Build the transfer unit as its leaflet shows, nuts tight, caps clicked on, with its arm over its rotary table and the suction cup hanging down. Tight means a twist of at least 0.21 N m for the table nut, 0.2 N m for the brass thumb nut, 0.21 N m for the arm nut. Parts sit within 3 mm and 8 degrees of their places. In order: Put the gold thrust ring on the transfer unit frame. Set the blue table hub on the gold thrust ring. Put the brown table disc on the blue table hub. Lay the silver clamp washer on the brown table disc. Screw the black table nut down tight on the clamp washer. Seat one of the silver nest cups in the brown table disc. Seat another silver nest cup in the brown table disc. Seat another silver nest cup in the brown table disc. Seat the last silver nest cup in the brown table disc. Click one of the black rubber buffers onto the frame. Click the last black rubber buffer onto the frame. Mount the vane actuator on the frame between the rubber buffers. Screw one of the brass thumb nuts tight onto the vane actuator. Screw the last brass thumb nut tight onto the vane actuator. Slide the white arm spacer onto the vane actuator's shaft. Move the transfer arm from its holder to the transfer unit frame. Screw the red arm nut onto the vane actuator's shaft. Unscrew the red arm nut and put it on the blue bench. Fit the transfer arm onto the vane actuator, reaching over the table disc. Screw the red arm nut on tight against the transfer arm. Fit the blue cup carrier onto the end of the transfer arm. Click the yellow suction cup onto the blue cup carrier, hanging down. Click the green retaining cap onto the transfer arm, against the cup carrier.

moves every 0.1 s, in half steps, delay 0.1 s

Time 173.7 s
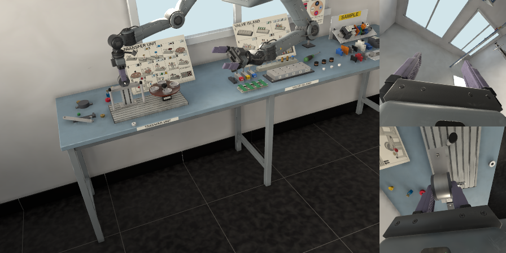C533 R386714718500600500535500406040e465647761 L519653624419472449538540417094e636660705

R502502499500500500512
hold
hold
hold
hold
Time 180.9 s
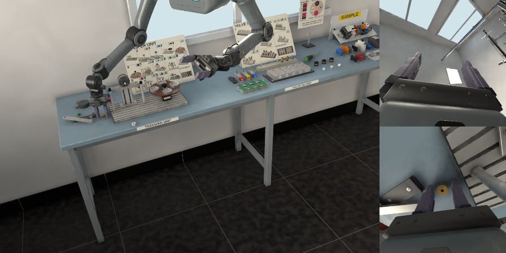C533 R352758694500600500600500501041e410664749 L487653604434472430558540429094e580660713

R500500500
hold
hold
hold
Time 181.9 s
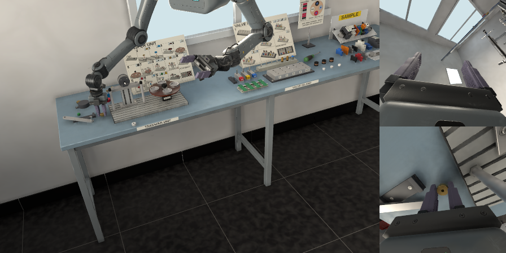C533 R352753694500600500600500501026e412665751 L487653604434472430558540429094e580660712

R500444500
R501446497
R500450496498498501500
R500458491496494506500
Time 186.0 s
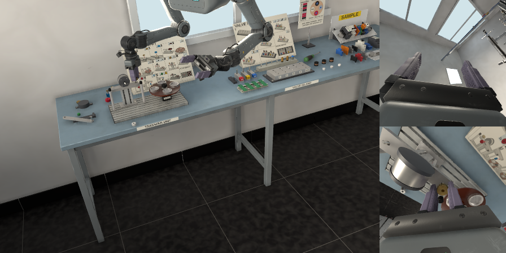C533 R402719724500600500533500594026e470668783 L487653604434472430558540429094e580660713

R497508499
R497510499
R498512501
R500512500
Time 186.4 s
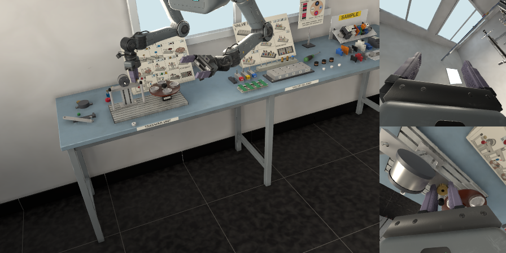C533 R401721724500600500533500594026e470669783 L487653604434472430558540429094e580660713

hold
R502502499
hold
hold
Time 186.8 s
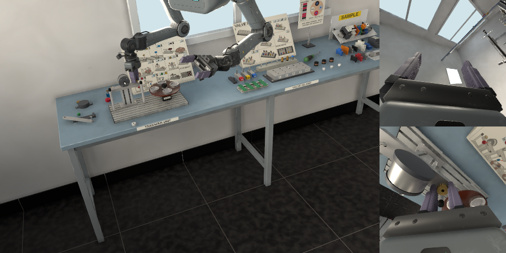C533 R402722724500600500533500594026e470668784 L487653604434472430558540429094e580660713

R502502499500544500500
R501504497500588500500
R501504497500602500500
R501504497500602500500
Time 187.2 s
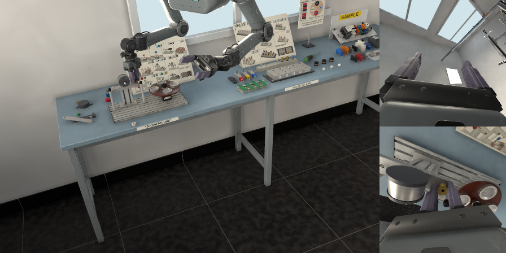C533 R402722724500600500575500566026e467668786 L487654604434472430558540429094e580660712

R501504497500602500500
R501504497500604500500
R499504498500604500500
R499504498500604500500
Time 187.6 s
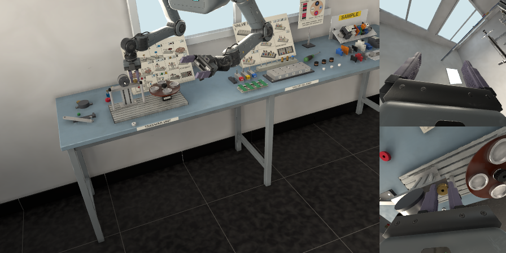C533 R402722724500600500600500494026e463669790 L487654604434472430558540429094e580660712

R499504498500604500500e467502514
R499504498500604500500
R499504498500604500500
R499504498500604500500
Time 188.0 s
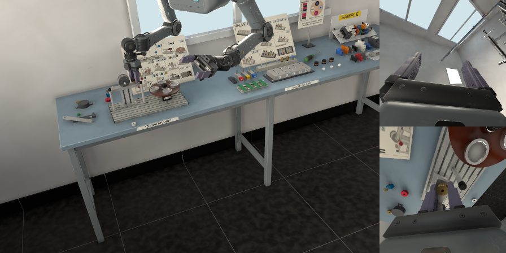C533 R402722724500600500567500426026e456669793 L487654604434472430558540429094e580660713

R499504498500604500500
R499504498500604500500
R499504498500604500500
R499504498500604500500
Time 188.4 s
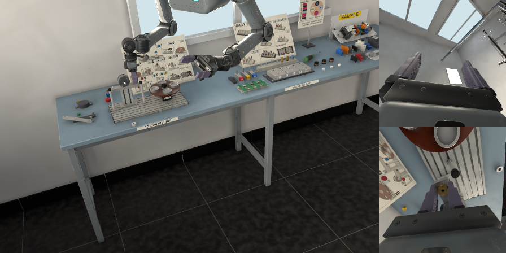C533 R402722724500600500495500400026e450669794 L487654604434472430558540429094e580660713

R499504498502604499500
R500504500502604499500
R500504500501604502500
R498504501501604502500
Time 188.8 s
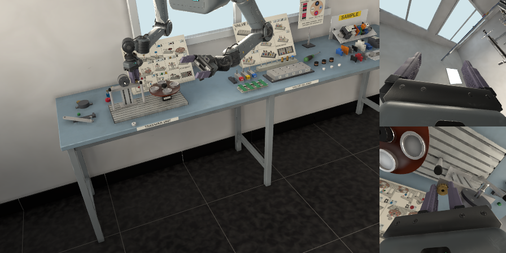C533 R402722724500600500426500433026e442668795 L487653604434472430558540429094e580660712

R498504501500604500500e481500498
R500504500500604500500e499500498
R500504500500604500500e507500496
R500504500500598500510e504500498
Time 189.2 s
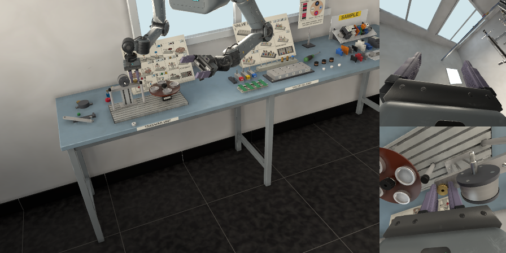C533 R402722724500600500400500504026e440668795 L487653604434472430558540429094e580660712

R500504500502562499507
hold
R500504500500504500500
hold
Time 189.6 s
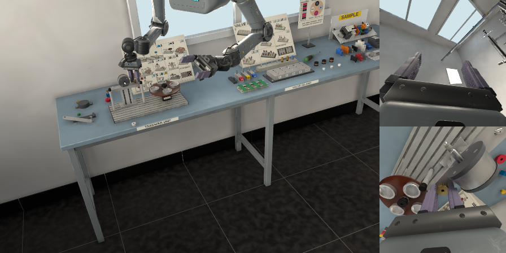C533 R402722724500600500405500531033e439668795 L487653604434472430558540429094e580660713

hold
R500498500500492500500
R500498500500454500500
R500500500500414500500
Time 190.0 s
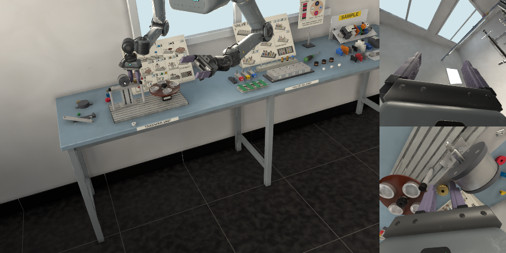C533 R402722724501600500401500517033e440668795 L487653604434472430558540429094e580660712

R500500500500396500500
R500500500500392500500
R500500500500390500500
R500500500497390499500
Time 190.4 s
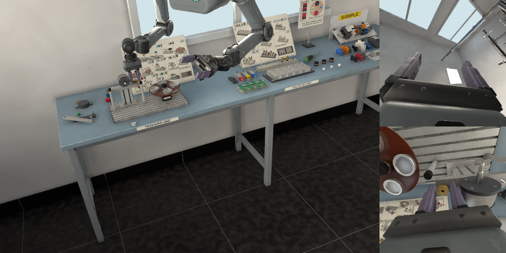C533 R402722724500600501420501440033e448669794 L487653604434472430558540429094e580660713

R500500500497392499500
R502500499500392500500
R500500500500392500500
R498500501500392500500
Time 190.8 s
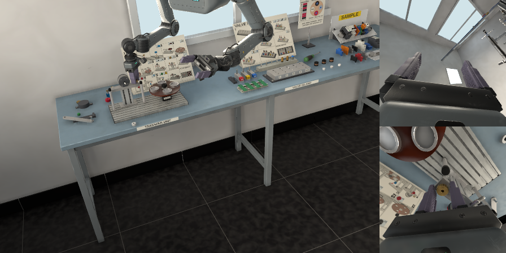C533 R402722724501600500490500400033e456669792 L487653604434472430558540429094e580660713

R500502500500392500500
R500500500500392500500
R500500500499392498500
R500500500497392499500
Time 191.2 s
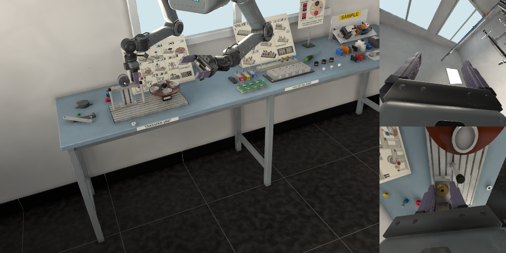C533 R402722724501600500567500426033e462669789 L487653604434472430558540429094e580660713

R502500499498392501500
R502500499500392500500
R498500501500392500500
R497500499500392500500
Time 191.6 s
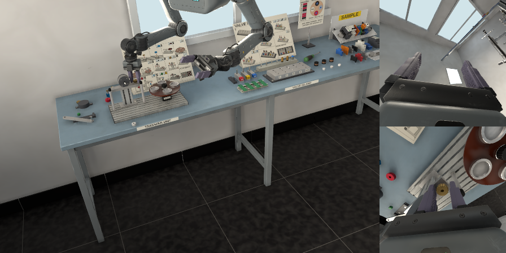C533 R402722724501600500600499499033e468669785 L487653604434472430558540429094e580660713

R500500500500392500500
R500500500500392500500
R500500500498392501500
R500500500498392501500
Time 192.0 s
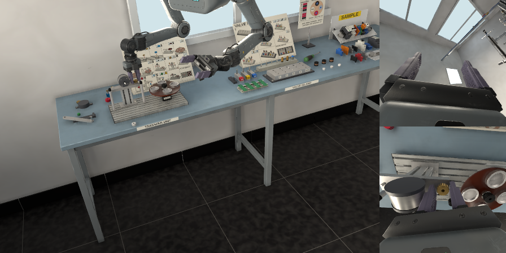C533 R402722724500600500568500573033e471669780 L487653604434472430558540429094e580660713

R502500499500392500500
R500500500500392500500e508500476
R500500500499392498500e504500487
R500500500500398500500
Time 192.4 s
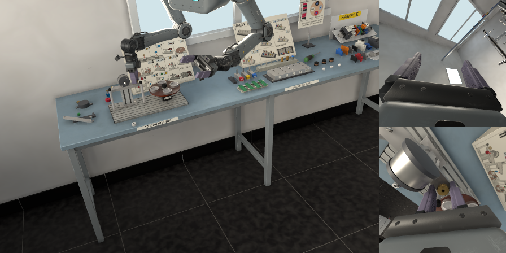C533 R402722724500600500493500600033e474669776 L487653604434472430558540429094e580660713

R500500500500436500500e499500498
hold
hold
R500500500500500500467
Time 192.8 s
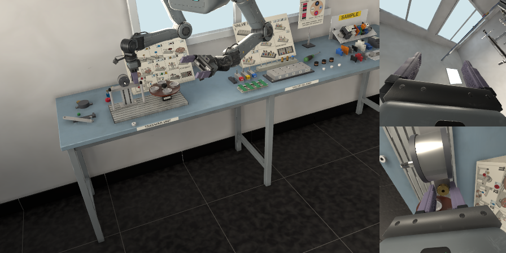C533 R402722724500600500465500594033e474669775 L487653604434472430558540429094e580660713

hold
hold
hold
hold
hold
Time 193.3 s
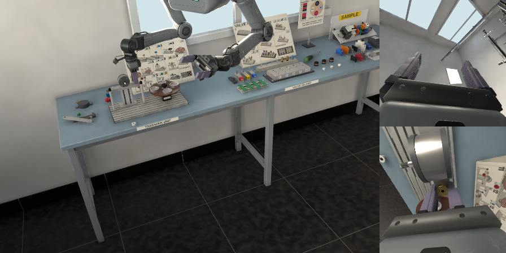C533 R402722724500600500465500594026e474669775 L487653604434472430558540429094e580660713

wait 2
R502500499500546500500
R502500499500592500500
R500500500500608500500
R499500498500610500500
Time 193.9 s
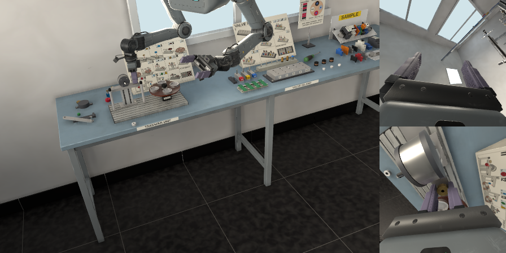C533 R402722724500600500508500600026e472668779 L487653604434472430558540429094e580660712

R499500498500610500500
R501500497500608500500
R499500498503608501500
R499500498502608499500
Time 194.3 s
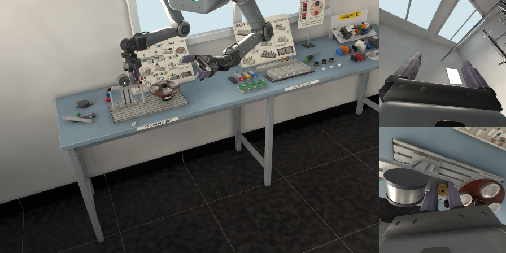C533 R402722724500600500579500561026e468668785 L487654604434472430558540429094e580660712

R499500498500608500500
R499500498500608500500
R499500498500608500500
R499500498500608500500
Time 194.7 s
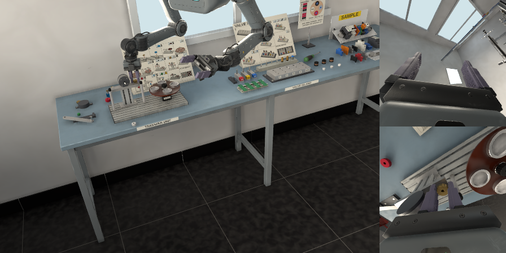C533 R402722724500600500598500483026e464668789 L487654604434472430558540429094e580660712

R499500498500608500500e467502519
R499500498500608500500
R499500498500608500500
R499500498502610499500
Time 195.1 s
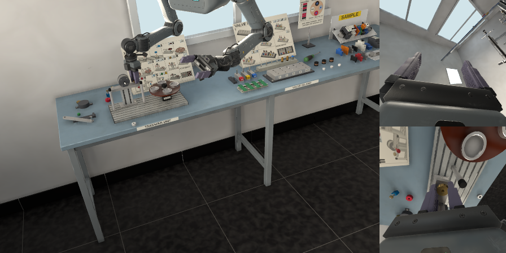C533 R402722724500600500554500416026e457669792 L487654604434472430558540429094e580660712

R499500498502610499500
R499500498501608502500
R499500498501608502500
R500500500500608500500
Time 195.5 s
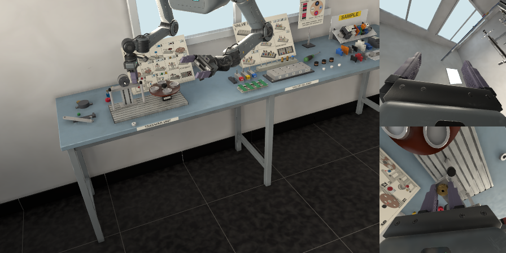C533 R402722724500600500474500403026e450669794 L487653604434472430558540429094e580660713

R500500500500608500500
R500500500500608500500
R500500500500608500500
R500500500502608499500
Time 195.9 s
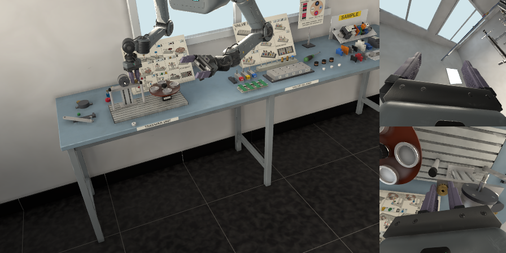C533 R402723724500600500411500453026e443669794 L487653604434472430558540429094e580660712

R500500500502610499500e476498501
R500500500500602500510e497500499
R500500500500562500507e504500500
R500500500500522500500
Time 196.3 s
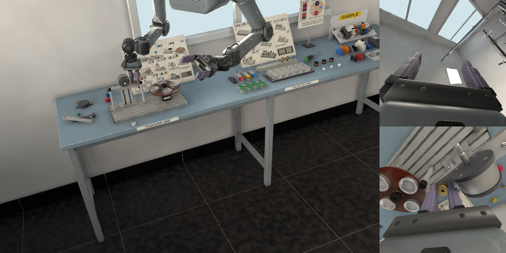C533 R402723724500600500404500527026e441668794 L487653604434472430558540429094e580660712

hold
hold
hold
R500500500500492500500
